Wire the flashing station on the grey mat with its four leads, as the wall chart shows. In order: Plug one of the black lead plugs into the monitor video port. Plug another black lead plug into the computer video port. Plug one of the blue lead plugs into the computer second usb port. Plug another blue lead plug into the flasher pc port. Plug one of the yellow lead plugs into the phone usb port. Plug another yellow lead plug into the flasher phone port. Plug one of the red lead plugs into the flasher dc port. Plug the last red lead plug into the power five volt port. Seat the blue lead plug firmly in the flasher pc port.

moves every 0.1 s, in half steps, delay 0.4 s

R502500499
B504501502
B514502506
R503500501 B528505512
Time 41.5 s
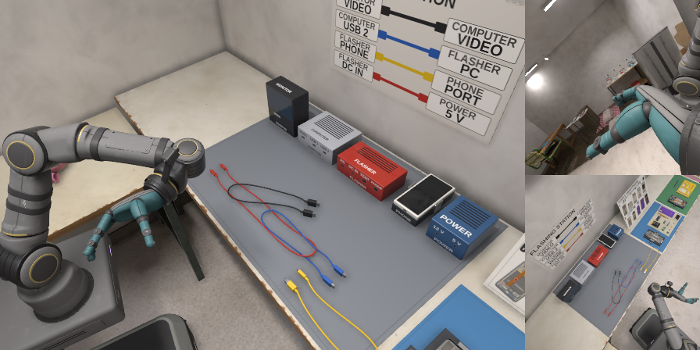C545 R428617330510507401401501490081t513490603i518589604m503590605e372607385

B542508518
B553510523
B561512526
B566513528
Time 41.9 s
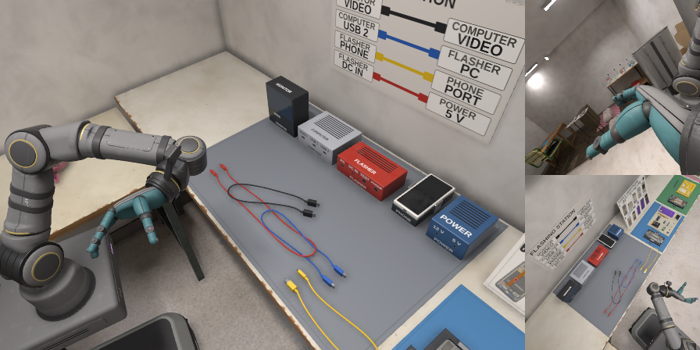C545 R430617332511507401401502489081t513490603i518589604m503590605e373607386

B567513529
B564512528
B557511525
B547509521
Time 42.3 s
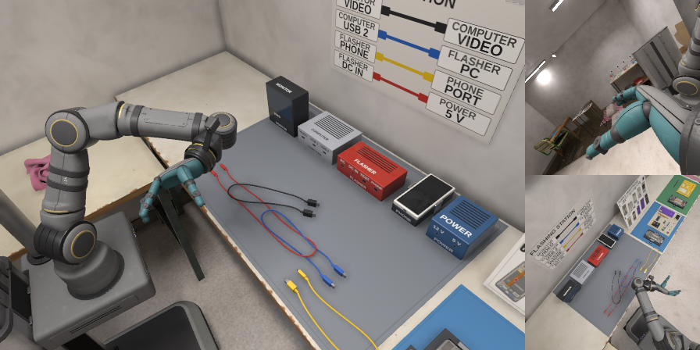C545 R449617351518507402402501482081t513490603i518589604m503590605e387607400

B535506516
B521504509
hold
hold
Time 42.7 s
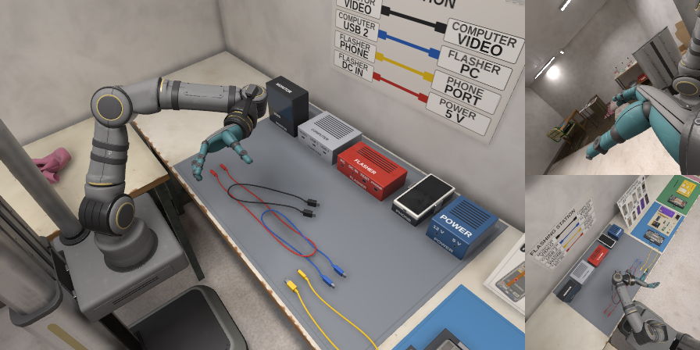C545 R468617375525507403403501475081t513490603i518589604m503590605e403607419

hold
hold
hold
hold
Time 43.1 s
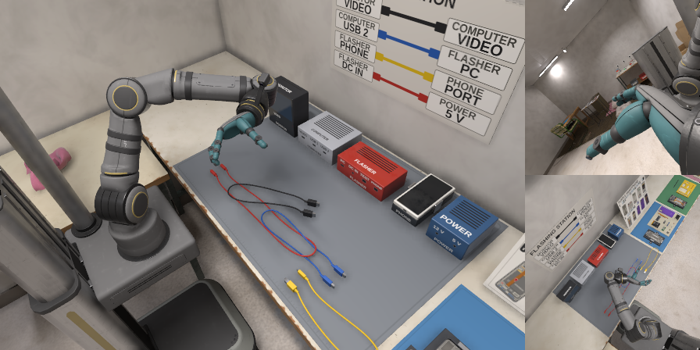C545 R474617383527507404404501473081t513490603i518589604m503590605e409607427

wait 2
Ri498500500m500490501
Ri497500500m500463490
Ri496500500m501451469
Ri497500500m502463462
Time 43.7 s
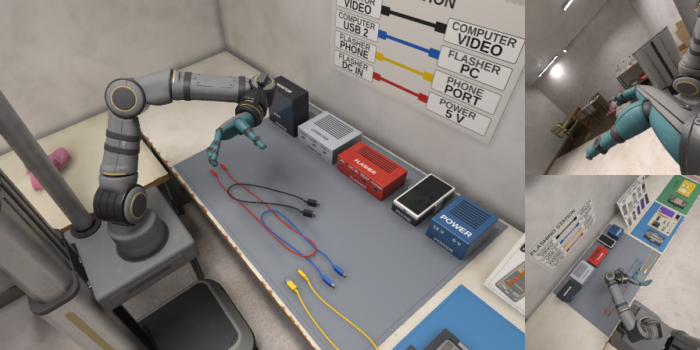C545 R473617382527507404404501473081t513490603i518589604m503590605e409607427

Rm501483471
Ri499500500
Rm500498494
Rm500500496
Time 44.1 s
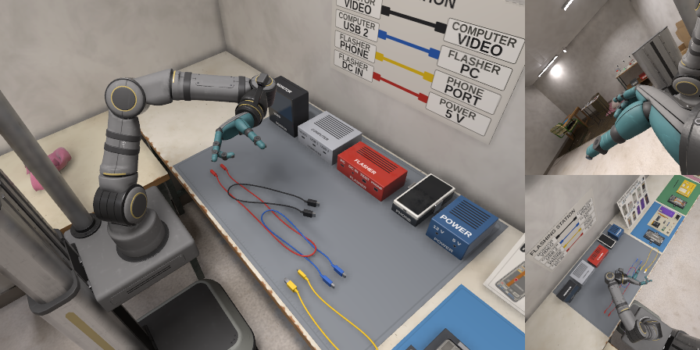C545 R473617382527507404404501473069t513490603i515589604m504553595e409607427

R505504507505494502500t500505501i500496501
R510514522513484506500t500510501i500490501e482498504
R519530546525468510500t500512501i500489501e472496506
R532554578536454517500t500513500i500488500
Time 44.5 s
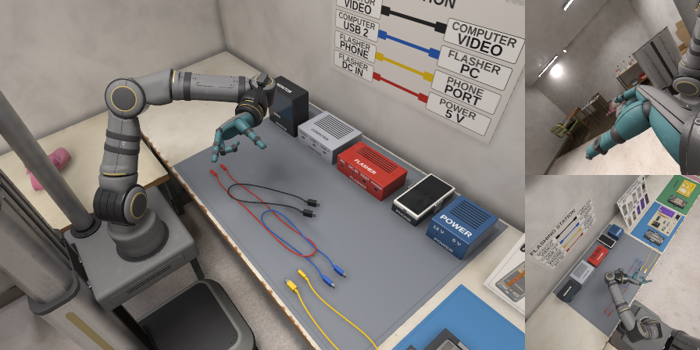C545 R473617382527507404404501473060t513489603i513589604m505536565e409607427

R545574603542444521500t500512500i500487500
R555592618544440527500t500512500i500487500
R562604625542440529500t500513500i500488500
R563612622539442531500t500504500i500499500
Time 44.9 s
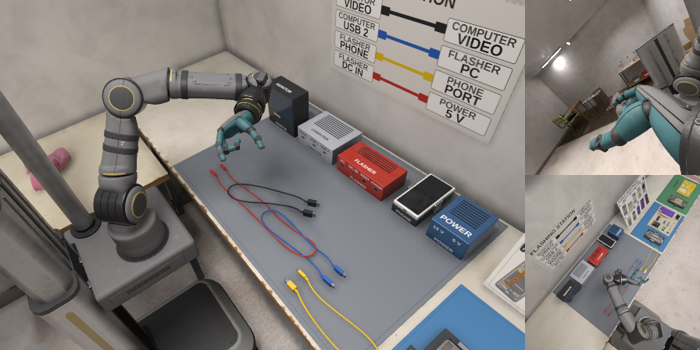C545 R475620386535514407406501465044t513500605i513578605m505537563e407607427

R564622613536442534500t500506499i500493499m500500499
R565632598535440538500t500498500i500498500
R560632578531444538500t500503500i500496500
R548618551523456530500i500498500
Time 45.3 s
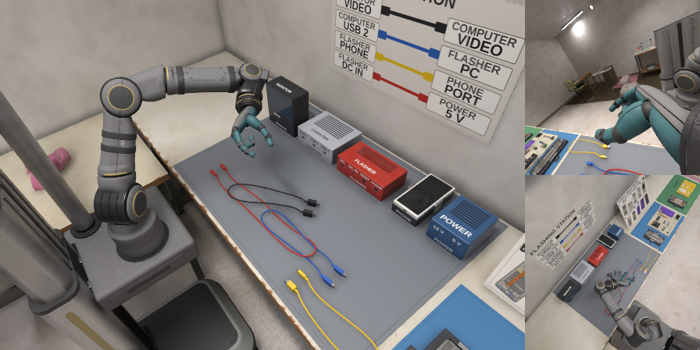C545 R484634403557538427421500439022t513515605i513563605m505537563e405607428

R534590528516470520500t501516497i501486497m500500499
R519556510t500503500i500499500m500500501
Rt500508498i500493498m501500500
R504510499503496503500t499495501i499506501m500500501
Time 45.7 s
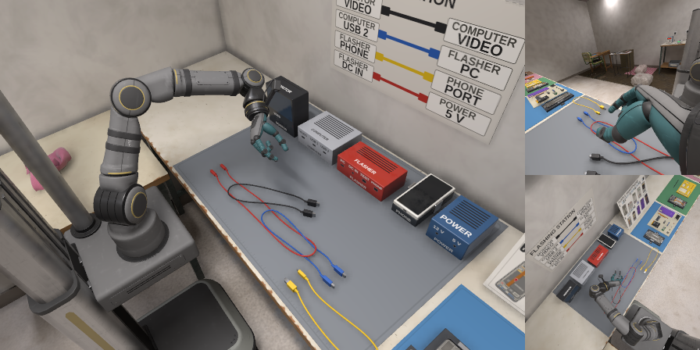C545 R494654419565560453442499418019t513517604i513560605m505537562e408610431

Ri499504501
hold
hold
hold
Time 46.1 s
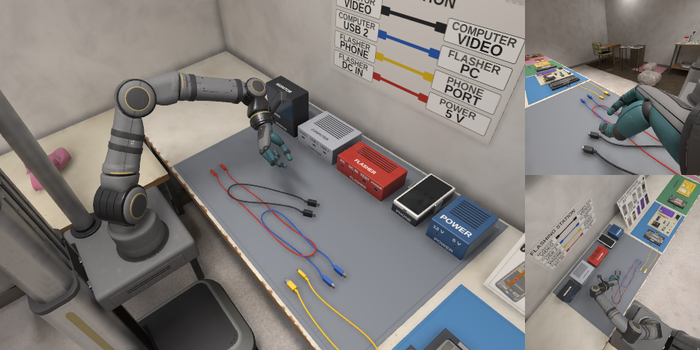C545 R497664421565566463450500413007t513525603i513553604m505537562e410611432

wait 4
R508526510485504499500
R514558521470506498500
R526610525457508498500e558604579
R533644520454508497500e576628575
R532648508465508498500e578618551
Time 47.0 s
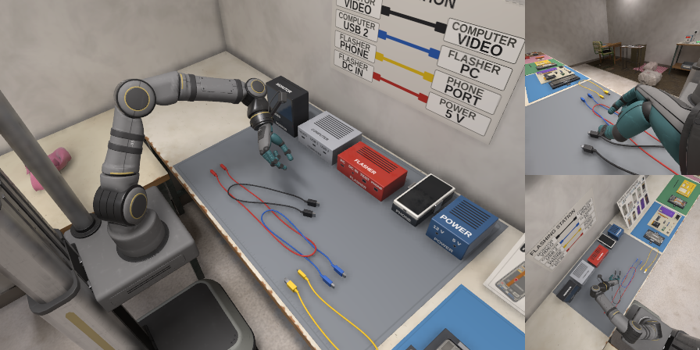C545 R497664421565567464451500413014t512520604i513558605m505537562e410611432

R528626496476504498500
R518582491489502500500
R510544492
hold
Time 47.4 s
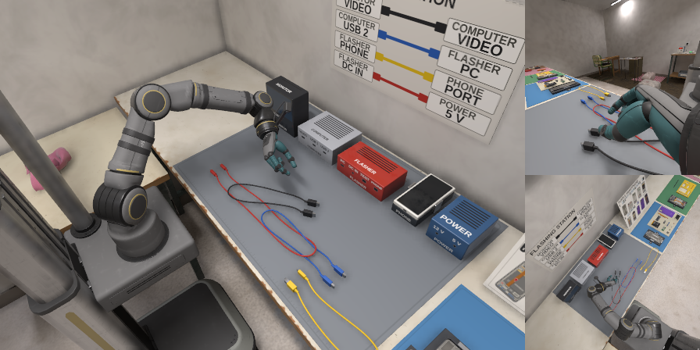C545 R499672424564561452448488415014t512520604i513558605m505537562e416622441

hold
hold
hold
hold
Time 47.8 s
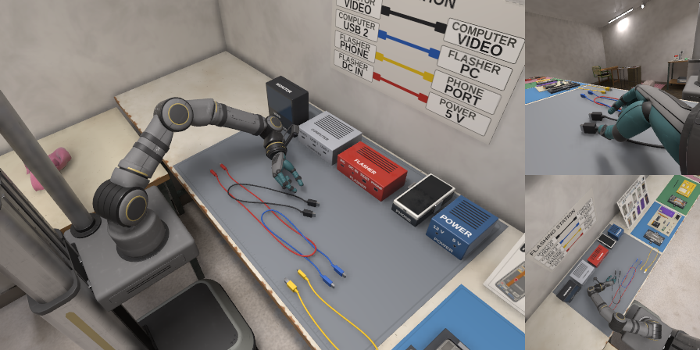C545 R503691423563553443446477419014t512520604i513558605m505537562e424635445

R509500490t500501500i500499500
R517502481
R528508466
R534514458500498500500
R536528457
R531538463
